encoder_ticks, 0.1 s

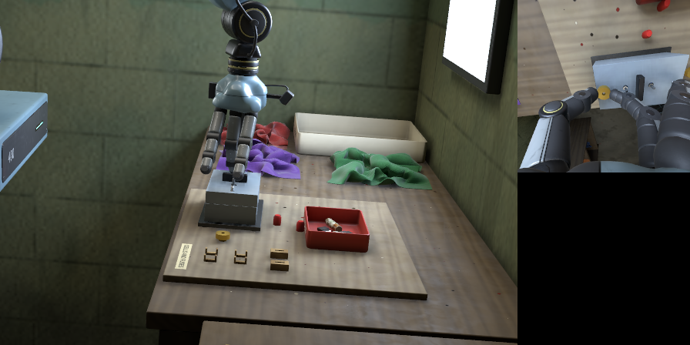R joints -65 38 -30 112 31 37 120, 515 407 906, 0 1 -100, -26 -97 -1, 18, tips 0 -22 175, 30 118 163, 0 20 178, -30 125 157. Torso joints 516. Camera 444 -1261 1326, 7 96 -26, 100 -5 7
1308,2483,1709,3322,2399,2474,3418,18,0,-22,175,30,118,163,0,20,178,-30,125,157,516

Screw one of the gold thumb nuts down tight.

1250,2507,1635,3322,2472,2496,3658,4,0,-10,171,30,122,159,0,0,170,-30,127,156,516
